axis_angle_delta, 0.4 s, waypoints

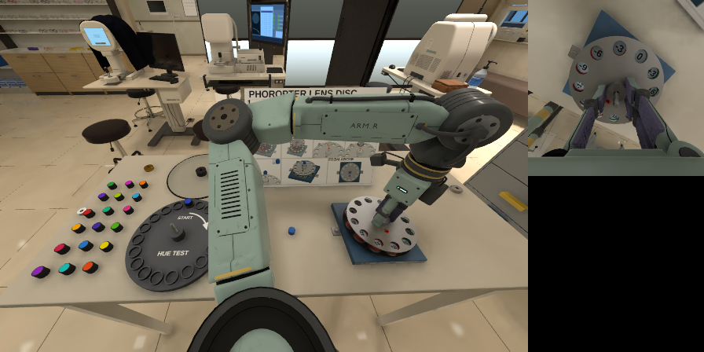R 472 -297 72, 0 0 -100, 56 -83 0, 29. Base. Camera 238 -2 433, 72 -2 -69, -3 -100 0

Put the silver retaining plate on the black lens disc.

position: 0.0 0.0 -0.4; gripper: 2.0
base: 0.0 0.0 0.0
